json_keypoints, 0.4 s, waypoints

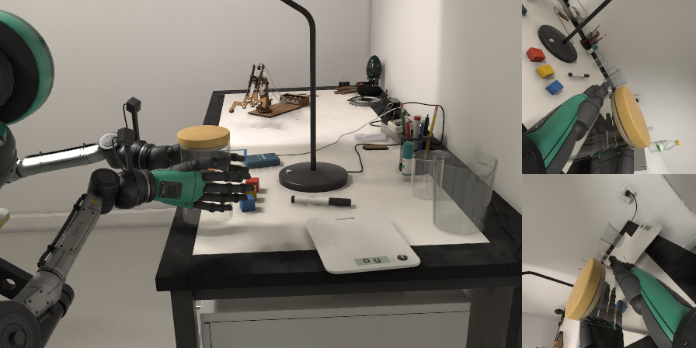R 406 273 151, 33 95 1, 92 -31 -25, 28, tips 56 104 73, 27 141 100, 5 153 102, -17 145 98, -41 124 83. L 413 242 155, 58 -82 1, -79 -56 24, 28, tips 56 -104 73, 27 -143 97, 4 -151 105, -18 -145 97, -41 -123 82. Camera 511 -743 503, 0 94 -35, 100 -2 -4
{"right": {"points": [367.2, 159.1, 149.6, 384.4, 280.0, 157.2, 428.1, 265.1, 145.3], "thumb": [56.2, 104.3, 72.9], "index": [26.8, 140.8, 100.4], "middle": [4.8, 153.3, 102.1], "ring": [-17.5, 144.8, 97.7], "little": [-40.8, 123.6, 82.9]}, "left": {"points": [343.4, 340.1, 154.1, 393.8, 228.8, 161.2, 431.9, 255.7, 149.6], "thumb": [56.1, -104.0, 73.3], "index": [26.5, -143.4, 96.7], "middle": [4.4, -150.8, 105.5], "ring": [-17.9, -145.2, 97.4], "little": [-41.5, -123.4, 81.9]}}

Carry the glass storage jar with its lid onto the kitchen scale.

{"right": {"points": [366.8, 166.7, 155.9, 380.1, 288.6, 162.7, 428.6, 272.7, 150.1], "thumb": [58.9, 99.0, 79.3], "index": [27.1, 143.5, 96.9], "ring": [-17.6, 144.1, 97.5], "little": [-40.1, 124.2, 83.6]}, "left": {"points": [348.4, 331.8, 158.1, 396.2, 218.9, 164.0, 437.3, 247.3, 151.9], "thumb": [57.1, -101.2, 77.8], "index": [26.5, -143.5, 96.6], "middle": [4.4, -153.9, 100.9], "ring": [-17.9, -144.6, 96.9], "little": [-39.9, -123.0, 84.2]}}
